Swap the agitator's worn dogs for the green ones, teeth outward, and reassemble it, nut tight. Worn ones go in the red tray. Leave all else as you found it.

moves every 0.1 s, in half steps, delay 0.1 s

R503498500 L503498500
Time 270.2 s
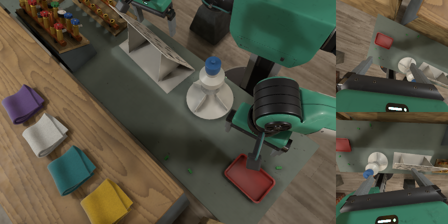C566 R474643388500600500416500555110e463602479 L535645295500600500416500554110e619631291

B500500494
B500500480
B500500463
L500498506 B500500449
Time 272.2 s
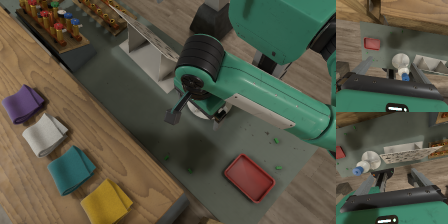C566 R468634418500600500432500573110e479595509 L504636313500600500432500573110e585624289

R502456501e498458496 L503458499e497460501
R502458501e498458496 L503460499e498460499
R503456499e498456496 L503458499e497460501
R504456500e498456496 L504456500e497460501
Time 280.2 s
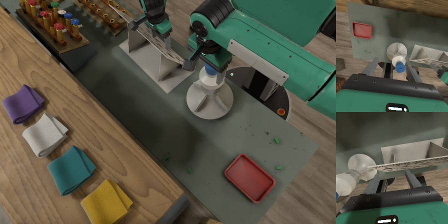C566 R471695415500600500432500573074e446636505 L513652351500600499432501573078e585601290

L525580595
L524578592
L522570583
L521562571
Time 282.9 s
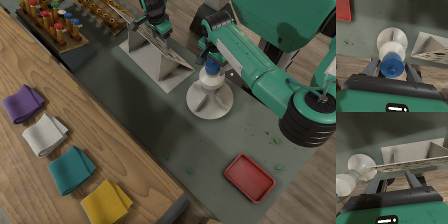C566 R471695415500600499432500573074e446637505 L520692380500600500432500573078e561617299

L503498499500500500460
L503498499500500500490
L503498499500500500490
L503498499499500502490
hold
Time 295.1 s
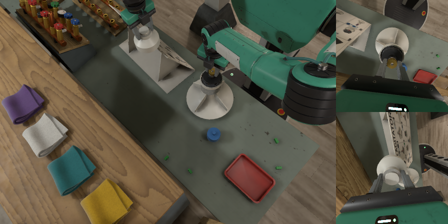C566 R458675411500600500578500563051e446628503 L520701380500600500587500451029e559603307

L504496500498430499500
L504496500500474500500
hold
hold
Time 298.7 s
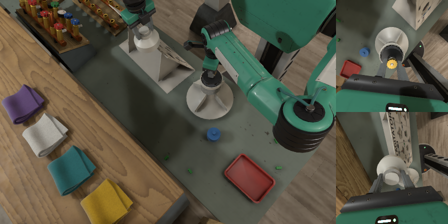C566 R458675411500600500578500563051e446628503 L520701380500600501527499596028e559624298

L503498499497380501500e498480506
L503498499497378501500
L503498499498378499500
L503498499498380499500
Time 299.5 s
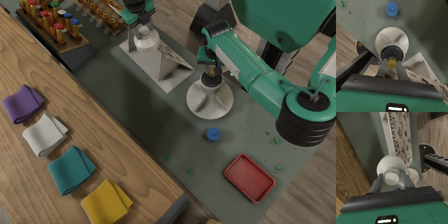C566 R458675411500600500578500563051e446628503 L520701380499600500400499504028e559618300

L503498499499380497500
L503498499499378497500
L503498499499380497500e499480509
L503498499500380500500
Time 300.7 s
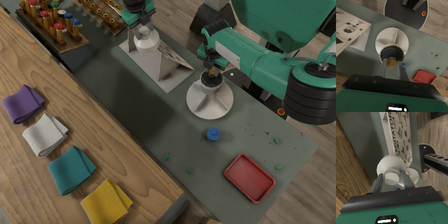C566 R458675411500600500578500563051e446628503 L520700380500600500588500452028e560603307

L503494499498428499500
hold
L503494499501496498500
hold
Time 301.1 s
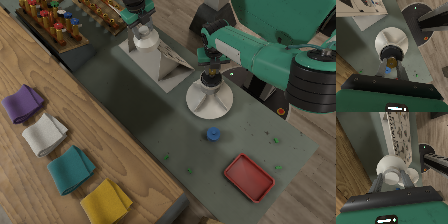C566 R458675411500600500578500563051e446628503 L520700380500600500600500504028e560599310

hold
L503496499500550500515
L503498499500598500509
L503498499500618500500e496532483
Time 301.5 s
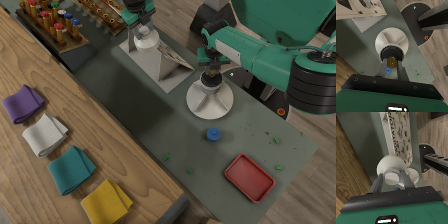C566 R458675411500600500578500563051e446628503 L520700380500600500600500490029e560600309

L504500500500620500500
L504500500500622500500
L504500500500622500500
L503498499502620501500e500524488
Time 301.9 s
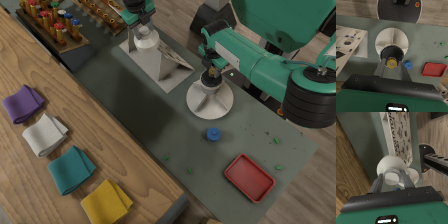C566 R458675411500600500578500563051e446628503 L520700380500600500555500417037e559607305

L503498499502620501500
L503500499500620500500
L503500502500622500500
L502498501502620501500e501522491
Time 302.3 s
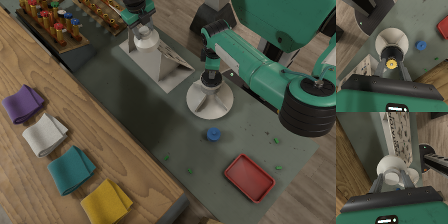C566 R458675411500600500578500563051e446628503 L520700380501600500470500405037e559612302

L503500499502620501500
L503498499502620501500
L504498500502622501500e500518493
L503500499500622500500
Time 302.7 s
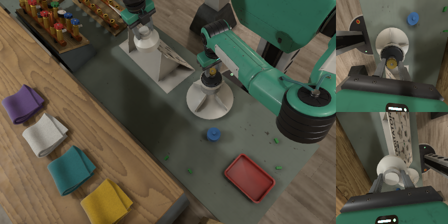C566 R458675411500600500578500563051e446628503 L520700380500600500407500464037e559617301

L503498499500620500500
L503498502502620501500
L503498499502620501500e503512495
L503500499500620500500
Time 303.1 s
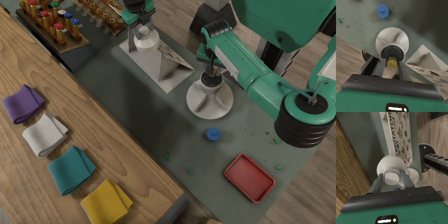C566 R458675411500600500578500563051e446628503 L520700380500600500414500551037e559621299

L503498499500620500500
L503498502502620501500
L504500500502620501500e500514496
L503500499500620500500
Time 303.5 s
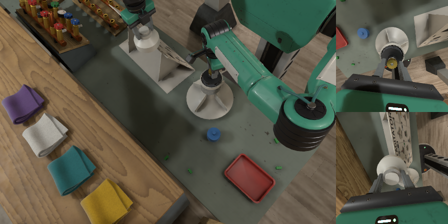C566 R458675411500600500578500563051e446628503 L520700380500600500485500599037e560624298

L503498499499616502500
L502498501500596500500
L503498499500566500463
L503498499500512500500e501500498
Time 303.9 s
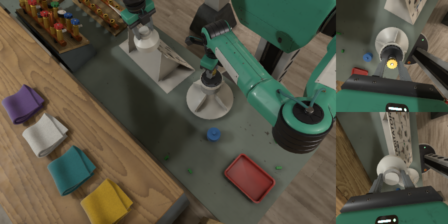C566 R458675411500600500578500563051e446628503 L520700380500600500562500578037e559626298

L504498500500462500500
L503498499499418502500
L503498499499392502500e501486503
L503498499500380500500
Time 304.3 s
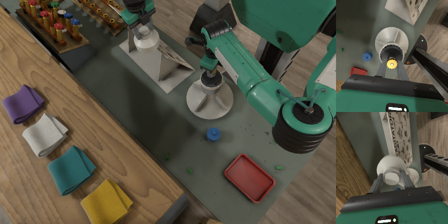C566 R458675411500600500578500563051e446628503 L520700380500600500546500589029e559626298

L503498499498378499500
L503498499498378499500e497482508
L503498499498380499500
L503498499498380499500
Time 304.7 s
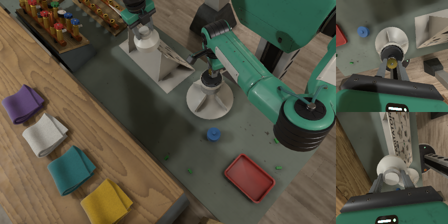C566 R458675411500600500578500563051e446628503 L520700380500600501459500591029e559622299

L503498499498378499500
L503498499498378499500e497482508
L503498499498380499500
L504498498498380499500
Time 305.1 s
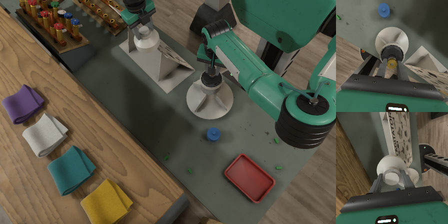C566 R458675411500600500578500563051e446628503 L520700380499600501403499526029e560619299

L504498498498378499500e499480509
L504498498499378497500
L504498498499380497500
L503498499499380497500e498478511
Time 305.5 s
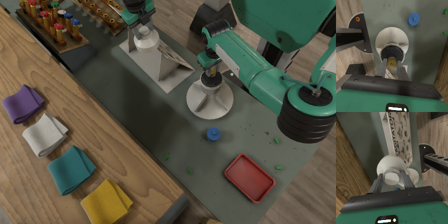C566 R458675411500600500578500563051e446628503 L520700380499600500420500440029e560615301

L503498499499380497500
L503498499498378499500
L503498499500378500500
L503498499500378500500e500474512
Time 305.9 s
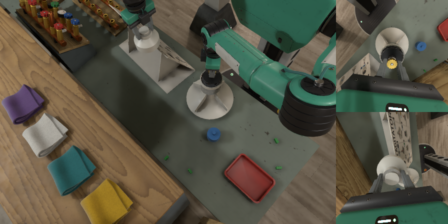C566 R458675411500600500578500563051e446628503 L520700380500600500496500400029e559610303

L503498499500380500500
L503498499498380499500
L503496499498378499500e501470517
L503494499498378499500
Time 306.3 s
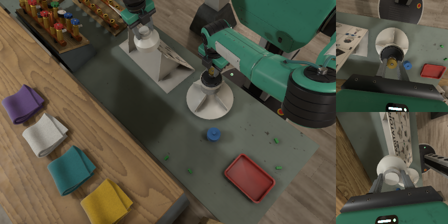C566 R458675411500600500578500563051e446628503 L520700380500600500575500434029e559605306

L503494499498388499500
L503494499498430499500
L503494499498474499500
hold
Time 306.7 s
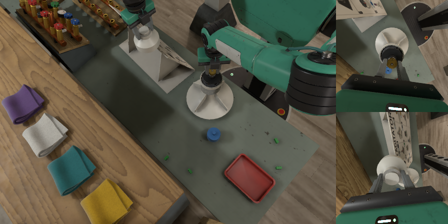C566 R458675411500600500578500563051e446628503 L520700380500600500600500503029e560599309

hold
L503496499500550500514
L503498499500600500508e499528483
L506500499500618500500
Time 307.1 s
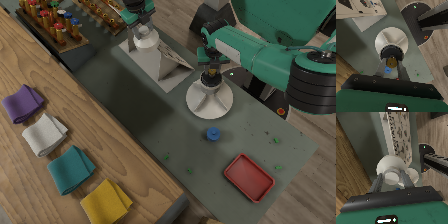C566 R458675411500600500578500563051e446628503 L520700380500600500600500491042e560600308

L504502500500620500500
L503500502500622500500
L503500499500622500500e497530486
L503498499500620500500
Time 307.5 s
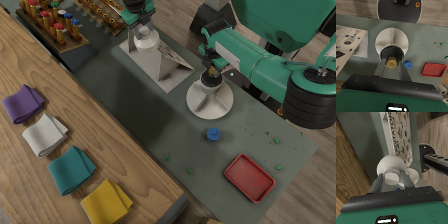C566 R458675411500600500578500563051e446628503 L520700380500600500556500417037e559607305

L503498499500620500500
L503500499502620501500e501526487
L503498499502620501500
L504498500500622500500
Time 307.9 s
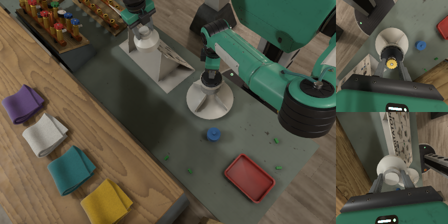C566 R458675411500600500578500563051e446628503 L520700380500600500471500404037e559612302

L504500500500622500500e500520493
L502500501502620501500
L502498501502620501500
L503498499500620500500e500518493
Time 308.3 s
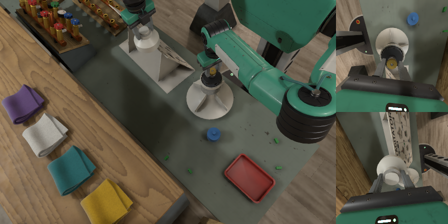C566 R458675411500600500578500563051e446628503 L520700380500600500407500464037e559617301

L503498499500620500500
L504500500500620500500
L503500499500620500500e500518493
L503498499502620501500
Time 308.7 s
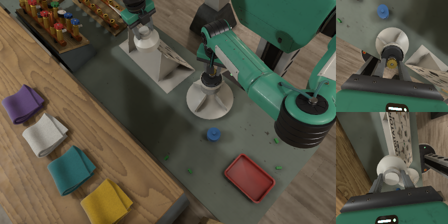C566 R458675411500600500578500563051e446628503 L520700380500600500413500550037e559621299

L503498502502622501500e502514494
L504500500500620500500
L503498499500620500500
L503498499500622500500e500514496
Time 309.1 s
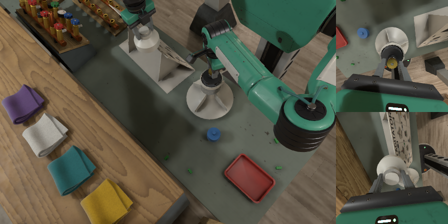C566 R458675411500600500578500563051e446628503 L520700380500600500484500599037e559624298

L503498499500616500500
L502498501500596500500
L502500501500566500463
L503500499500514500500e502494501
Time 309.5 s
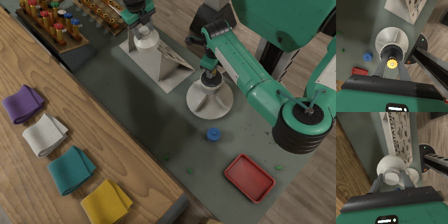C566 R458675411500600500578500563051e446628503 L520700380500600500562500578037e559626298

L503498499499462502500
L503498499499418502500
L503498499500390500500
L503498499500380500500
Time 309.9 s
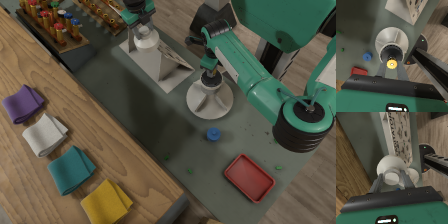C566 R458675411500600500578500563051e446628503 L520700380500600500546500589028e560625298

L503498499500380500500e501486503
L503498499498378499500
L503498499498378499500
L503498499498380499500
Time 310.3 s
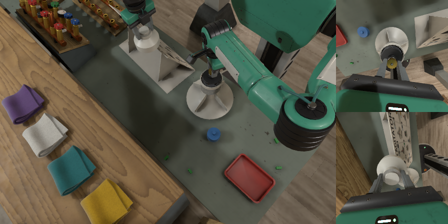C566 R458675411500600500578500563051e446628503 L520700380500600500460500592028e559622299

L503498499498380499500e498482506
L503498499498378499500
L503498499498380499500
L503498499498380499500e498484506
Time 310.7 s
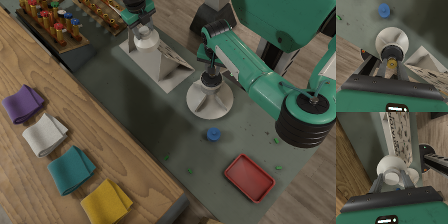C566 R458675411500600500578500563051e446628503 L520700380500600500403500526028e559619300

L503498499498380499500
L503498499498378499500e499478509
L503498499500378500500
L503498499500378500500
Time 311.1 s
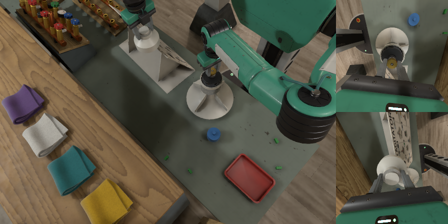C566 R458675411500600500578500563051e446628503 L520700380500600500419500441028e559615301

L503498499500380500500e500480507
L503498499500380500500
L503498499498380499500
L503498499498380499500e500476512
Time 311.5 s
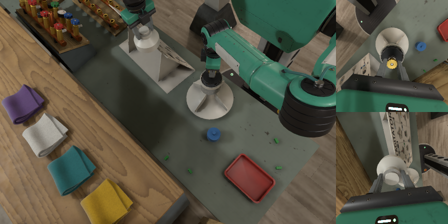C566 R458675411500600500578500563051e446628503 L520700380500600500496500400028e559611303

L503498499500380500500
L503498499498378499500e502468516
L503496499498378499500
L503494499498380499500
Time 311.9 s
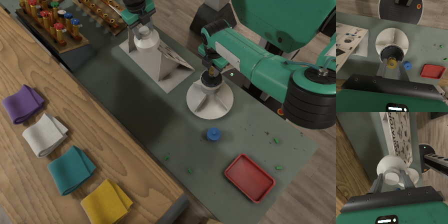C566 R458675411500600500578500563051e446628503 L520700380500600501576500435028e560605306

L503494499498388499500
L503494499498428499500
hold
L503494499500496500500
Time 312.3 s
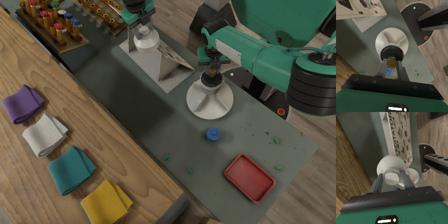C566 R458675411500600500578500563051e446628503 L520700380500600500600500503028e560599309

hold
hold
L503496499500546500514
L503498499500590500509
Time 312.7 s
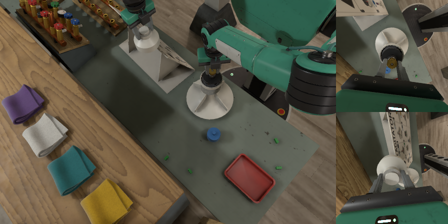C566 R458675411500600500578500563051e446628503 L520700380500600500600500502030e560599309

L504500498500608500500e498532482
L503502499500610500500
L504500500500610500500
L504500500500610500500e499526487
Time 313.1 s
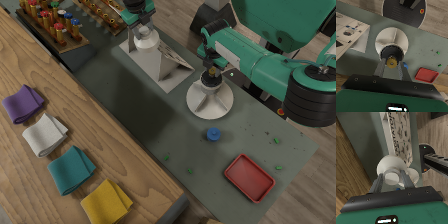C566 R458675411500600500578500563051e446628503 L520700380500600500571500430037e560605306

L503498499502610501500
L502498501502612501500
L503498499500610500500e499522490
L504500500500610500500
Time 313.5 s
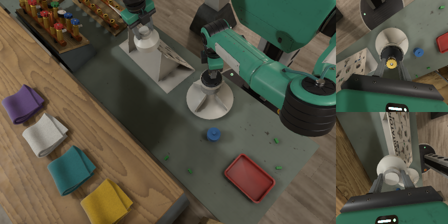C566 R458675411500600500578500563051e446628503 L520700380500600500497500400037e560610303

L504500500502610501500
L503498502502610501500e501520491
L503498499500610500500
L503498499500610500500
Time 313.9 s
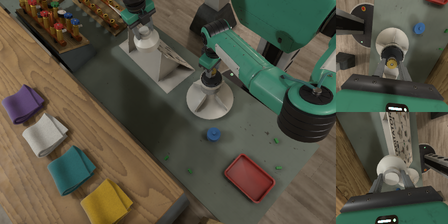C566 R458675411500600500578500563051e446628503 L520700380500600500425500434037e560615301

L503500499502610501500e501520491
L503500499502610501500
L503498499502610501500
L502498501500610500500e498512499
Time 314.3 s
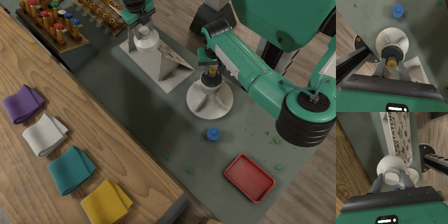C566 R458675411500600500578500563051e446628503 L520700380500600500400500509037e559618300

L503498499500610500500
L503498502500606500500
L504498500502588501500
L503500499500560500463
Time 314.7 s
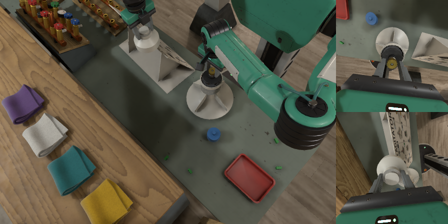C566 R458675411500600500578500563051e446628503 L520700380500600500437500577037e560621299

L503500499500512500500
L502498501500464500500e499494502
L504498500500424500500
L504498500498400499500
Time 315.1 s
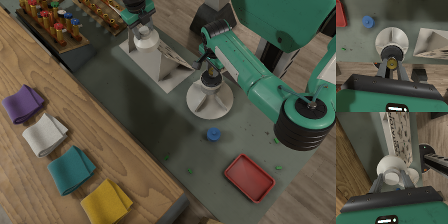C566 R458675411500600500578500563051e446628503 L520700380500600500435500576028e560622298

L504498500498392499500e500484504
L504498500500390500500
L504498500498390499500
L503498499498390499500e498484506
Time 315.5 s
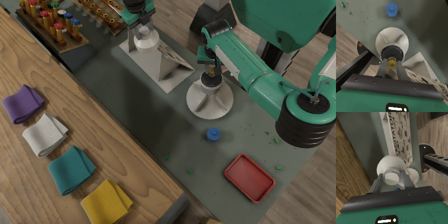C566 R458675411500600500578500563051e446628503 L520700380500600500400500506028e560619299

L503498499498390499500
L503498499500390500500
L503498499500390500500e501482506
R503498499 L503498499498390499500
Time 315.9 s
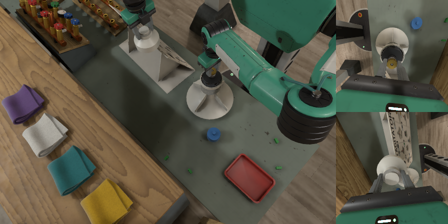C566 R458675411500600500578500563051e446628503 L520700380500600500427500431028e560616301

L503498499498390499500
L503498499500390500500e501478510
L503498499500388500500
L503498499498390499500
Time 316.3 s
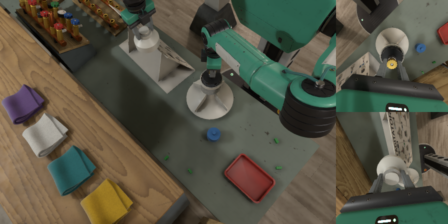C566 R458675411500600500578500563051e446628503 L520700380500600500500500400028e560611302

L501498498498390499500
L501498498498390499500e499476513
L501496498498390499500
L503496499498390499500
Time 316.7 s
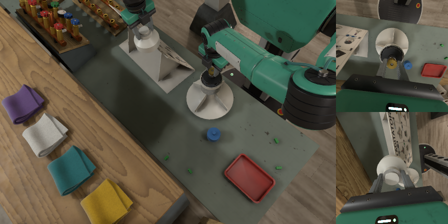C566 R458675411500600500578500563051e446628503 L520700380500600500573500432028e560606305

L503496499498390499500e501470517
L504496498500396500500
L504496498499436502500
L504496498497476501500
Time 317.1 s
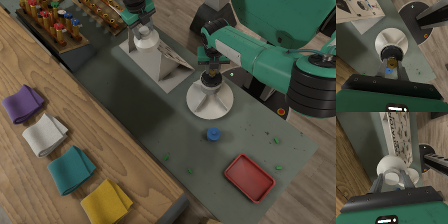C566 R458675411500600500578500563051e446628503 L520699380500600501600500501028e560600308

hold
hold
L503474499
L504452498500502500500
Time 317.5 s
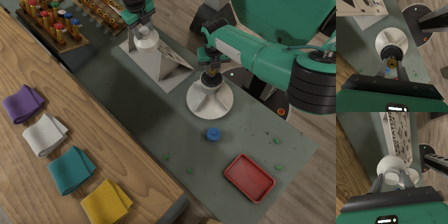C566 R458675411500600500578500563051e446628503 L520699380500600500600500506028e560599309

L511456490
L517480480
L530514465500504500500
L540542450500506500500
